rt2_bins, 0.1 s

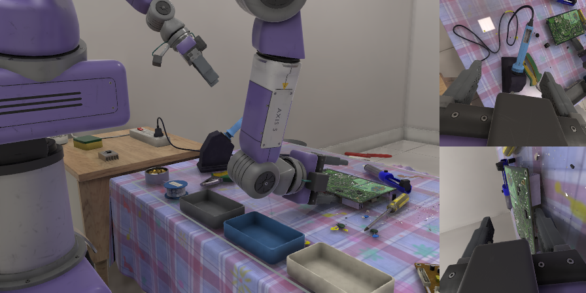R 543 -260 46, 96 -3 -27, -27 1 -96, 66. L 528 147 236, 41 -47 -78, -56 -81 18, 94. Camera -79 -738 317, 56 79 -25, 81 -58 -4

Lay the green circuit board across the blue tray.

0 128 128 128 128 128 128 185 128 128 128 128 128 128 0
